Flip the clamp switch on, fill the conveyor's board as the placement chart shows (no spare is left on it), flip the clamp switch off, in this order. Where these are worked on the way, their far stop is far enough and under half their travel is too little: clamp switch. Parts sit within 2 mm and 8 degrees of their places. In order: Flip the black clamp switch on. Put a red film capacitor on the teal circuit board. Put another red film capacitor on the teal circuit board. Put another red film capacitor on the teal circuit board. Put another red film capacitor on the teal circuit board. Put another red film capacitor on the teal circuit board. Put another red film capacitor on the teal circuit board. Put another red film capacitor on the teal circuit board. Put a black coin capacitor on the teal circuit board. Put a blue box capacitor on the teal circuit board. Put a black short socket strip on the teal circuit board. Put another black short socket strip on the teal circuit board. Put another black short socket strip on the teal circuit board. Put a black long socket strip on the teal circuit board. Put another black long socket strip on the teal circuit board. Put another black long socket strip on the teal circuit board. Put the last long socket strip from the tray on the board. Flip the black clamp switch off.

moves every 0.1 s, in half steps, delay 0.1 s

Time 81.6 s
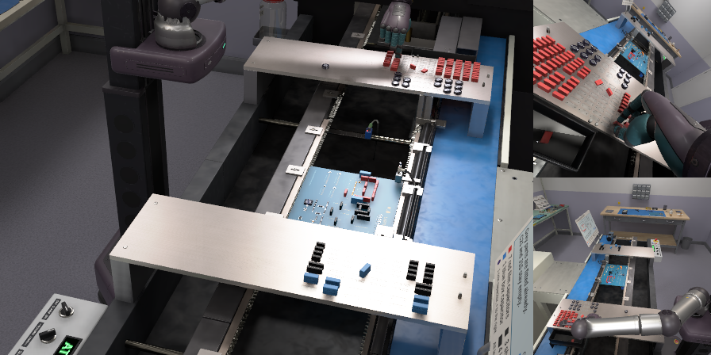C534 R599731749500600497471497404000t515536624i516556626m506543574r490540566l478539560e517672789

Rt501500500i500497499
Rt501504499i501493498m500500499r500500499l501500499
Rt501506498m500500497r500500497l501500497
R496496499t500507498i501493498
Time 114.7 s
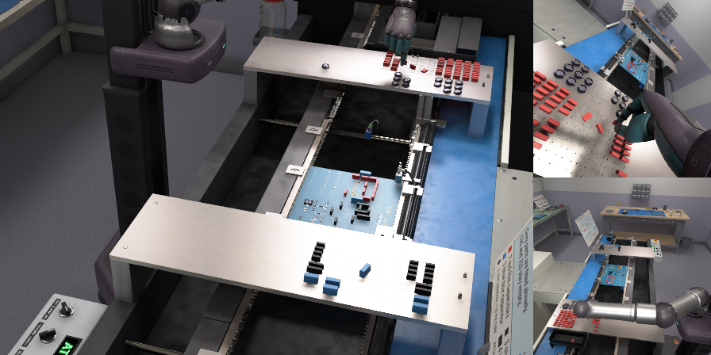C534 R599725728499600497472497404000t515539625i516556626m507544568r490540561l479539555e519668782

R455474392e498474484
R451486380498500500500e501480480
R449494376498502500500
R449498376498502500500
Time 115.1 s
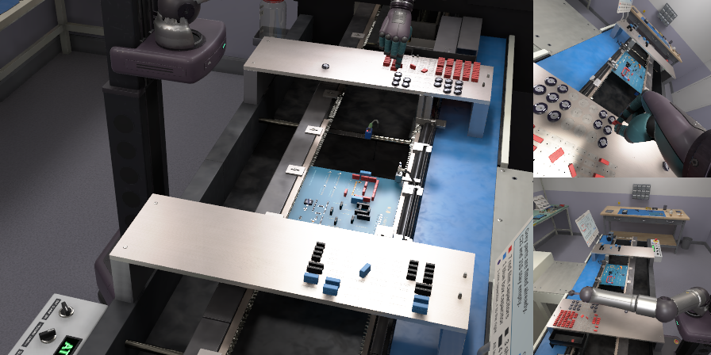C534 R592721710499600497472497404000t515539625i516556626m507544566r490541560l479540554e518663779

R449498376498502500500
R449498376496502501500
R449498376
R449498376
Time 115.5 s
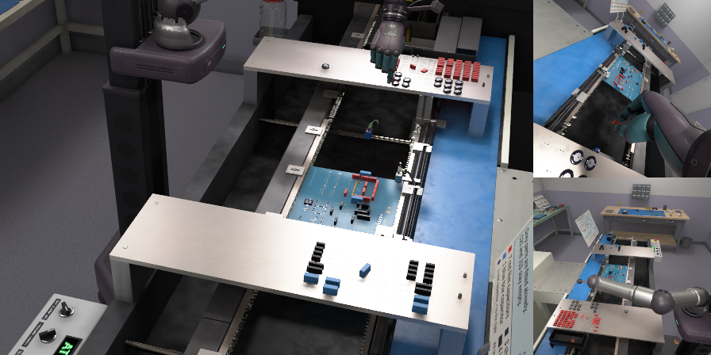C534 R584721689499600496471496404000t515539625i516556626m507544566r490541560l479540554e519659772

R449498376498502500500e516498445
R449500376
R449504376
R449508376498502498500
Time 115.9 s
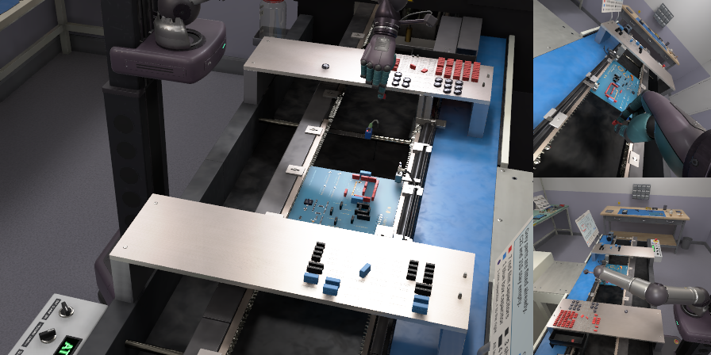C534 R575721667498600496470495405000t515539625i516556626m507544566r490541560l479540554e522658763

R449518378
R451530382496502501500
R452542384
R454548388
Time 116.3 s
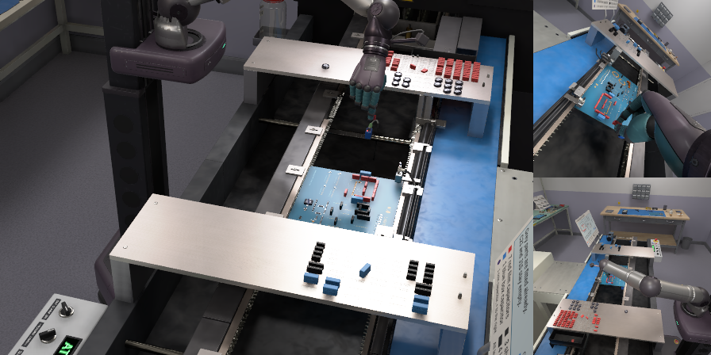C534 R567725646498600494469494405000t515540625i516556626m507544566r490541560l479540554e524658750

R452554388498502498500
R455556390498502498500
R455562392e507548414
R458564399
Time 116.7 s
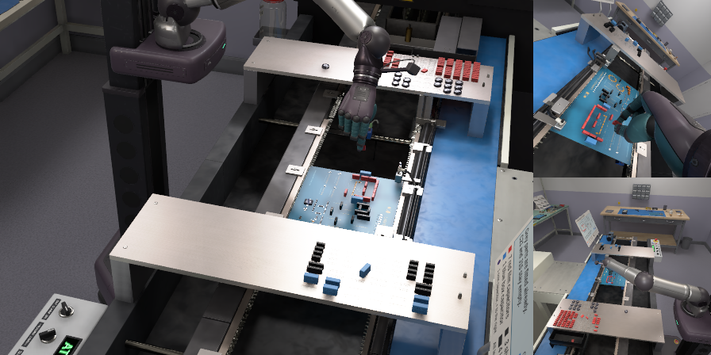C534 R560734627498600494468493405000t515539625i516556626m507544566r490541560l479540554e526664735

R465570416
R474568439
R485562468
R492546487
